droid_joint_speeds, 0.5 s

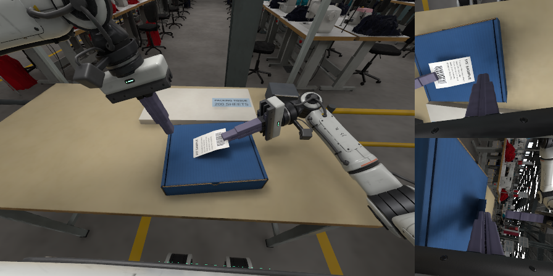R joints 45 31 -37 81 -58 87 -161, 442 -38 930, -32 92 -25, -3 25 97, 0. L joints 108 45 -91 109 -69 83 -108, 421 121 981, 3 -25 -97, -11 96 -25, 0. Torso joints 291. Base. Head 3 49. Camera 148 4 1258, 66 3 -75, 5 -100 0

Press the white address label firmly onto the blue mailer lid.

[-0.03, 0.00, 0.00, -0.06, -0.01, 0.02, -0.08, 1.00, -0.06, -0.23, -0.08, -0.04, -0.10, -0.17, 0.16, 1.00, 0.000, 0.000, 0.000, 0.000, 0.00, 0.00]
